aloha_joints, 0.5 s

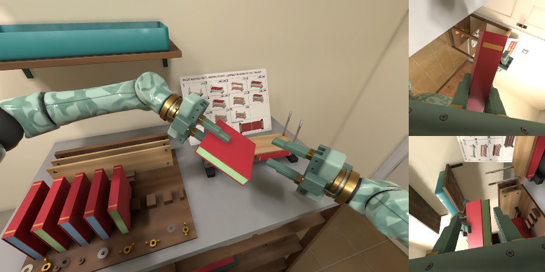R joints 47 45 -49 118 94 -21 -112, 505 -40 226, 43 90 -2, -1 -1 -100, 56. L joints 96 52 -87 102 -52 63 17, 473 86 253, -10 -89 -43, 13 -45 89, 22. Torso joints 311. Base. Head 18 37. Camera 160 27 511, 76 24 -60, 31 -95 0
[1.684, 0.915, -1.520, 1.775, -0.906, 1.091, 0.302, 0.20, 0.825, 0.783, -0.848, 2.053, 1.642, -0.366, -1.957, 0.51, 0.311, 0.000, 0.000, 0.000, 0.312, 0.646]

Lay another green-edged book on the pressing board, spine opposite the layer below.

[1.369, 0.784, -1.285, 1.568, -0.632, 1.271, -0.283, 0.00, 0.846, 0.795, -0.767, 2.126, 2.036, -0.553, -2.141, 0.51, 0.311, 0.000, 0.000, 0.000, 0.314, 0.646]
